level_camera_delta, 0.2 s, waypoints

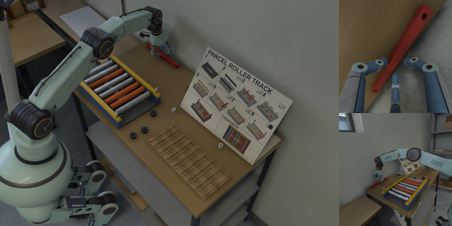R -35 1076 1383, 18 97 18, 72 -25 64, 40, tips 0 -28 147, 24 14 146, -24 14 147. Base. Camera 1108, 0 75 66, 100 0 0

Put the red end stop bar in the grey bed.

R500506500499500501501t500500500i500500500m499500500
